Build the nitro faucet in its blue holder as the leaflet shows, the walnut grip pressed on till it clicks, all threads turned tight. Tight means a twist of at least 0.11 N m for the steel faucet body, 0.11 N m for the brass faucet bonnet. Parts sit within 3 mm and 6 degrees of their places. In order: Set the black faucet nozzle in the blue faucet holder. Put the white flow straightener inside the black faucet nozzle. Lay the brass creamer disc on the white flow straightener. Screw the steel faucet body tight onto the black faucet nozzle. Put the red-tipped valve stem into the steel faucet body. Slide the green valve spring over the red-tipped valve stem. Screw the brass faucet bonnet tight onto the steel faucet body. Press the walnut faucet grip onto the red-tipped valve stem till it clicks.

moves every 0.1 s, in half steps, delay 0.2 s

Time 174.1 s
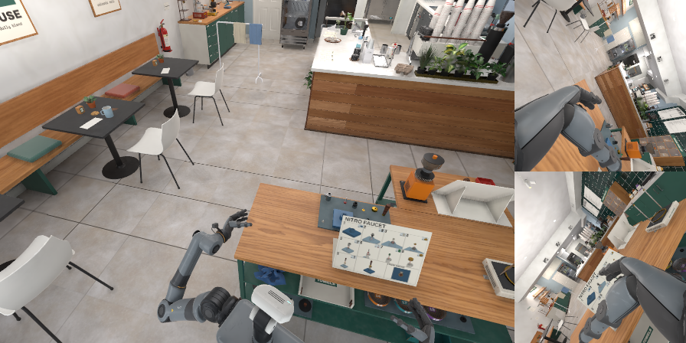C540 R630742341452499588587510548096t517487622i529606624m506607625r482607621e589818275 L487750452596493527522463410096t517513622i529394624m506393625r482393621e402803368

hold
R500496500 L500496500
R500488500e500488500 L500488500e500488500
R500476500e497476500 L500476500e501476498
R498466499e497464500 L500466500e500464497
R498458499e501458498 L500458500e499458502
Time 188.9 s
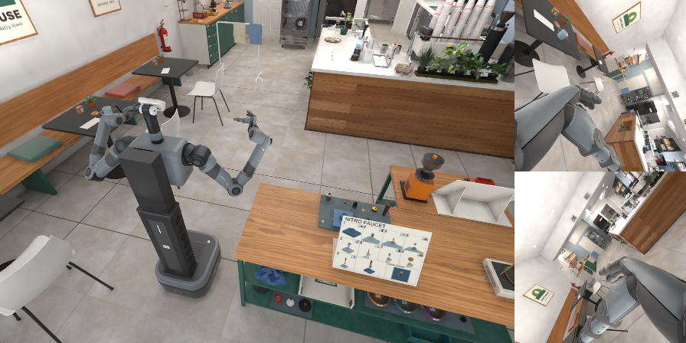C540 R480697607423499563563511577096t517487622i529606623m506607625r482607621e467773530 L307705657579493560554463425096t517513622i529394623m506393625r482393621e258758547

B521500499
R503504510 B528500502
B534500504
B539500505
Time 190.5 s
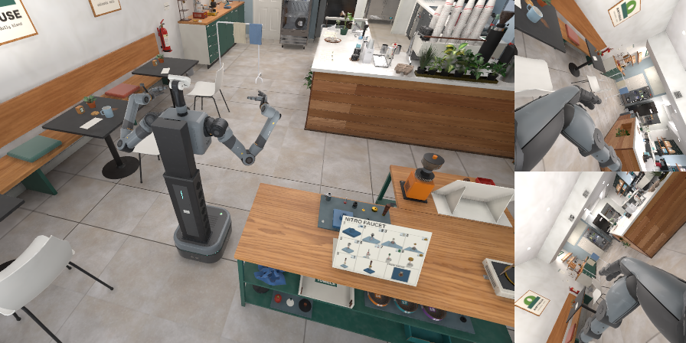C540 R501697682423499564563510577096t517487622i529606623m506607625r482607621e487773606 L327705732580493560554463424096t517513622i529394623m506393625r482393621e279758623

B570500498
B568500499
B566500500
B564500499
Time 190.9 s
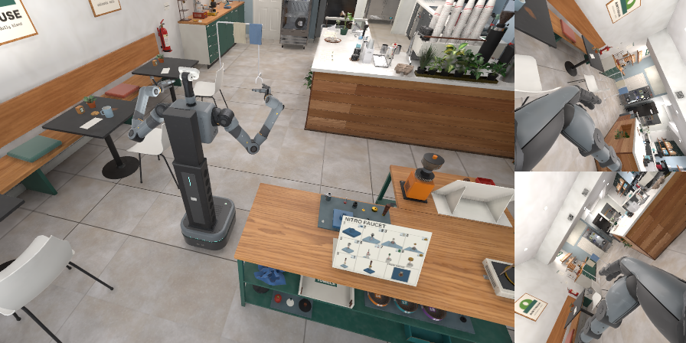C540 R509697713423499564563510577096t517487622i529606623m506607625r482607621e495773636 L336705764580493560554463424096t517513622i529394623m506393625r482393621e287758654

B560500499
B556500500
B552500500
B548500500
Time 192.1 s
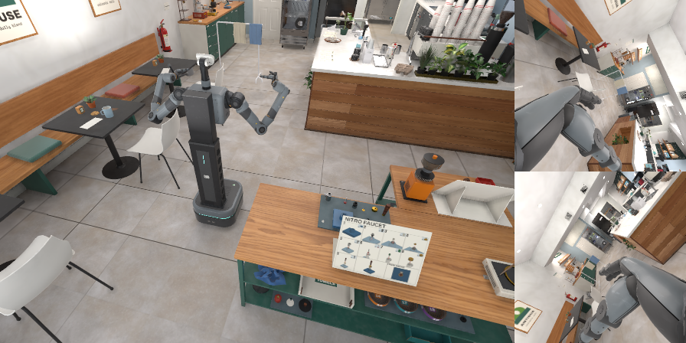C540 R525698772423499564563511577096t517487622i529606623m506607625r482607621e511773695 L352705823580493560554463424096t517513622i529394623m506393625r482393621e302758714

B503500495
B506500491
B509500487
B511500483
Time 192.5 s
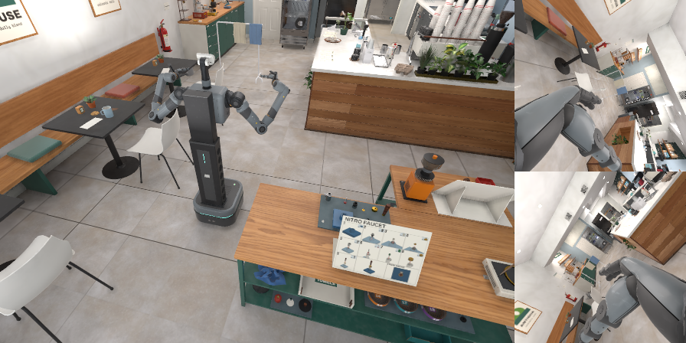C540 R525697773423499564564510576096t517487622i529606623m506607625r482607621e511773697 L352704825580493560553463424096t517513622i529394623m506393625r482393621e303758716

B514500480
R501500498 B517500476
R501500498 B520500473
L503500502 B523500469
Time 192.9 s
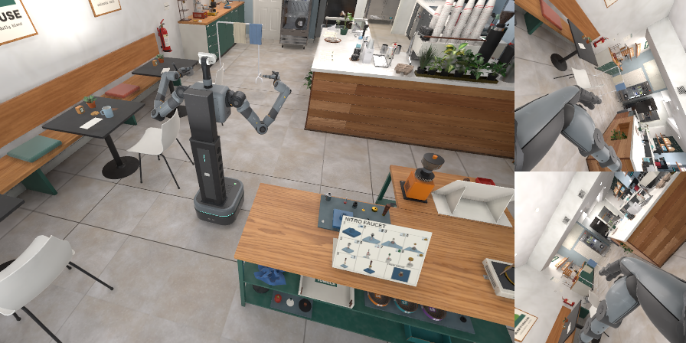C540 R531697772426499568567510573096t517487622i529606623m506607625r482607621e513773697 L360705832583493556550463422096t517513622i529394623m506393625r482393621e305758726

B526499465
B528499461
B530499459
R501500498 B532499457
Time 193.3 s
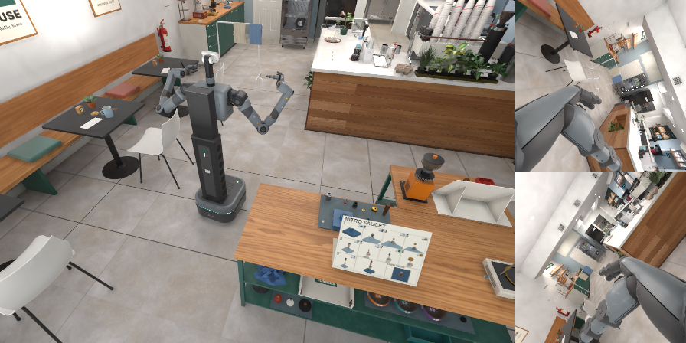C540 R540697770433499574574510567096t517487622i529606623m506607625r482607621e515773697 L376705846588493548542463417096t517513622i529394623m506393625r482393621e312758745

B535499452
B537498448
B540498445
B542498443
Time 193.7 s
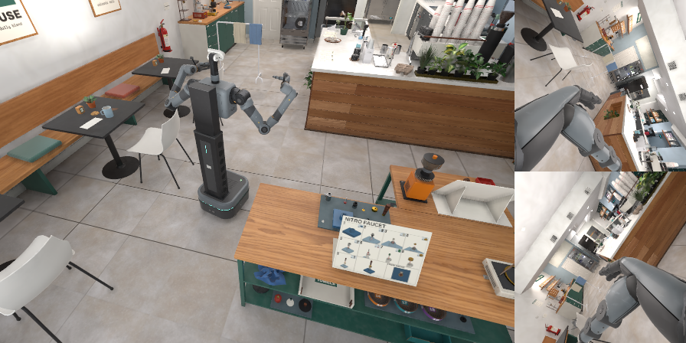C540 R553697765444499583582510556096t517487622i529606623m506607625r482607621e519773696 L401704862593493536531463412096t517513622i529394623m506393625r482393621e324758771

B544498441
L503500500 B546497437
R501500498 B548497434
B549497433
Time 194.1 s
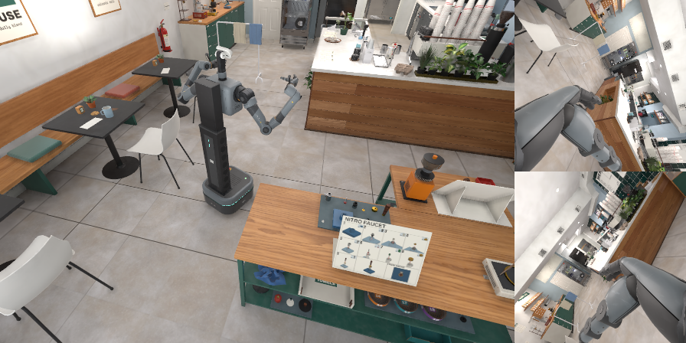C540 R570697757459499591591510541096t517487622i529606623m506607625r482607621e524773694 L437705879598493519515463408096t517513622i529394623m506393625r482393621e344758802

B551496432
B553496428
B555496427
L503500500 B556496426
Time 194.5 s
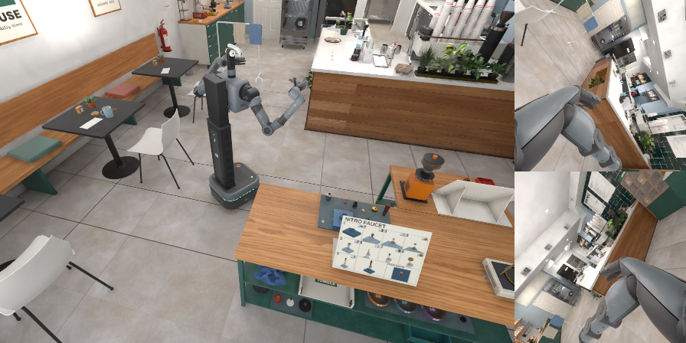C540 R586697742479499598597510521096t517487622i529606623m506607625r482607621e528773691 L482705890600493498495463407096t517513622i529394623m506393625r482393621e376758835

B557495424
B558495422
B559495422
B560495421
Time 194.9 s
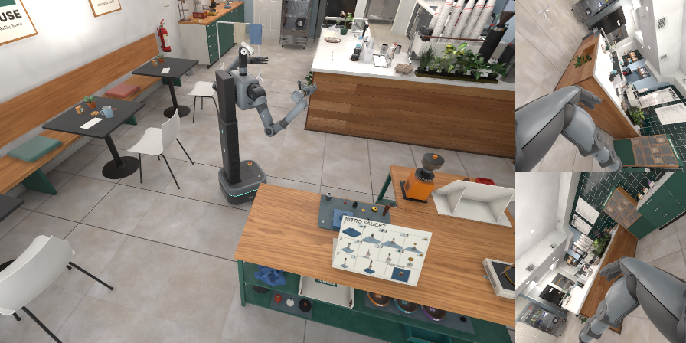C540 R601697723502499600599510498096t517487622i529606623m506607625r482607621e533773686 L535705891596493474474463411096t517513622i529394623m506393625r482393621e419758862

B561495419
B561495418
B562494417
B563494416
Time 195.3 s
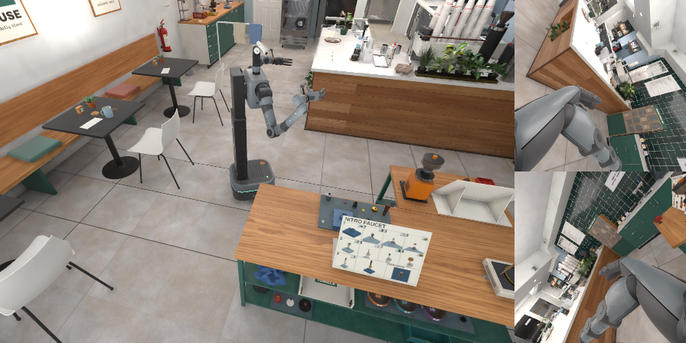C540 R612697699527499596596510473096t517487622i529606623m506607625r482607621e537773680 L590705878587493451452463420096t517513622i529394623m506393625r482393621e470758879

R499502494 B563494417
B563494418
B563494417
B562494417
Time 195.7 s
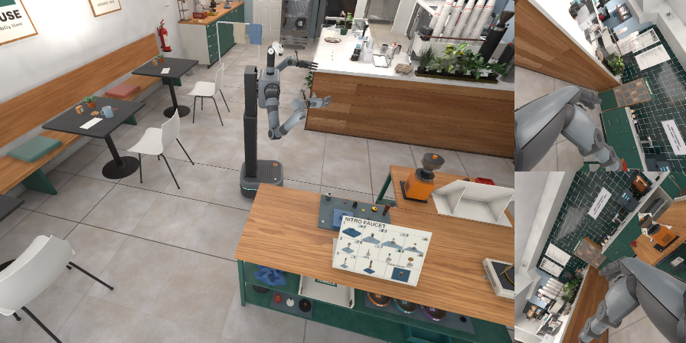C540 R617697671552499586585510449096t517487622i529606623m506607625r482607621e539773674 L642705850571493430433463436096t517513622i529394623m506393625r482393621e527758883

B562494417
B562494418
B562494420
B561494421
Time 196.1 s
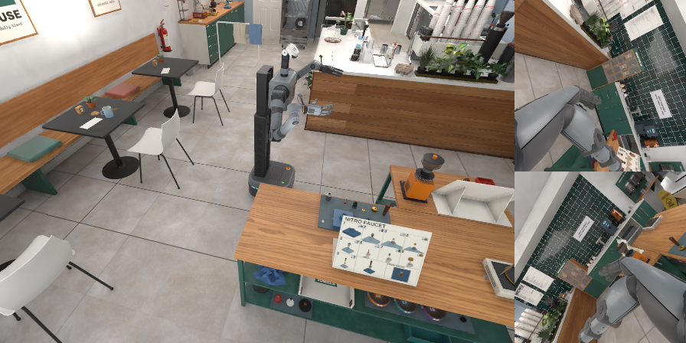C540 R613697643573499569568510428096t517487622i529606623m506607625r482607621e539773666 L685705809550493413418463456096t517513622i529394623m506393625r482393621e583758871

R498500499 B561495422
B560495424
B559495425
B557495426
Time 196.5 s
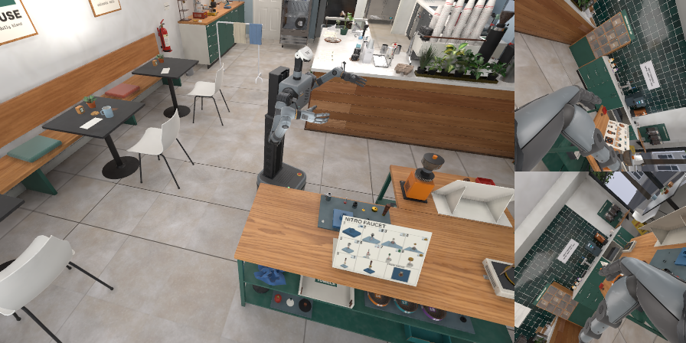C540 R603697617588499547547510412096t517487622i529606623m506607625r482607621e537773659 L716705758525493403409463479096t517513622i529394623m506393625r482393621e633758845

B556496429
B555496431
B554496432
B552496433
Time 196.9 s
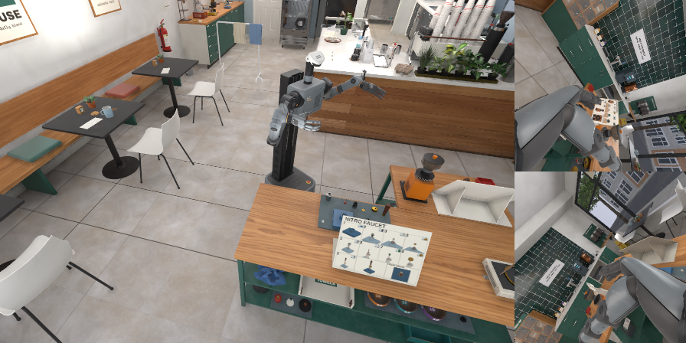C540 R587697597597499524524510404096t517487622i529606623m506607625r482607621e534773653 L732705705501493400407463502096t517513622i529394623m506393625r482393621e673758810

R498500499 B551497436
B549497439
B547497441
B545497442
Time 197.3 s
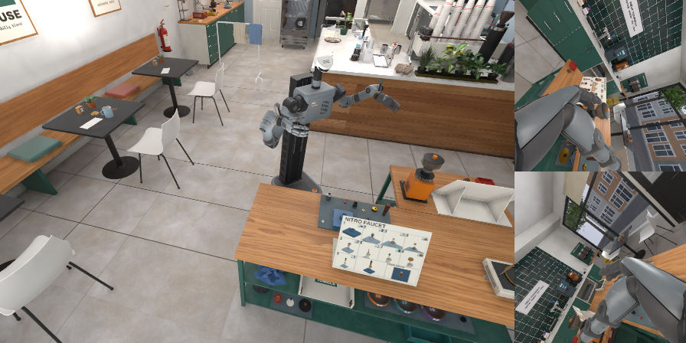C540 R569697581600499502502510401096t517487622i529606623m506607625r482607621e530773649 L734705655478493403410463522096t517513622i529394623m506393625r482393621e701758770

R499500502 B544498446
B541498449
B539498451
B537498453
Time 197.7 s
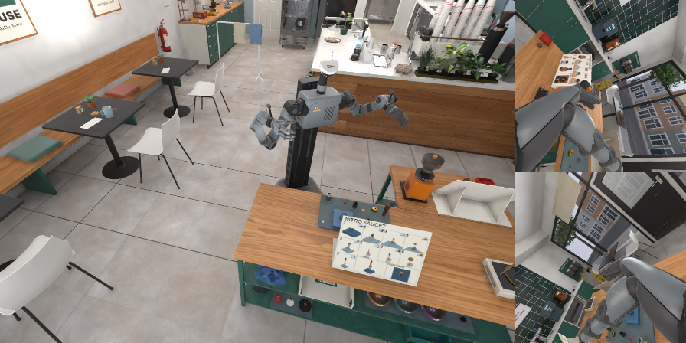C540 R551697572598499482482510402096t517487622i529606623m506607625r482607621e526773645 L727705612460493409416463540096t517513622i529394623m506393625r482393621e717758731

L499498504 B535499457
B533499461
B530499463
B527499465
